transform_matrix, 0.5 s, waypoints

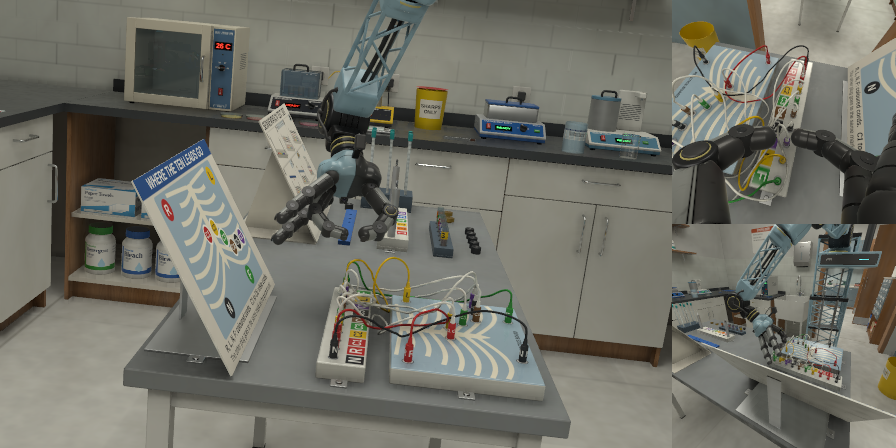R 660 -219 941, -1 77 -64, 100 1 -1, 16, tips 0 -21 158, 30 125 157, 0 18 160, -30 125 157. Camera 908 1138 1298, -15 -96 -24, -99 13 9
matrix: 0.000 1.000 -0.009 0.660 0.640 0.007 0.769 -0.219 0.769 -0.006 -0.640 0.941; gripper: 0.016; thumb: 0.000 -0.021 0.158; index: 0.030 0.125 0.157; middle: 0.000 0.018 0.160; ring: -0.030 0.125 0.157

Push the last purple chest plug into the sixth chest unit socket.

matrix: -0.038 0.998 -0.042 0.670 0.632 0.057 0.773 -0.205 0.774 0.002 -0.633 0.881; gripper: 0.017; thumb: 0.000 -0.022 0.158; index: 0.030 0.125 0.156; middle: 0.000 0.019 0.160; ring: -0.030 0.125 0.156
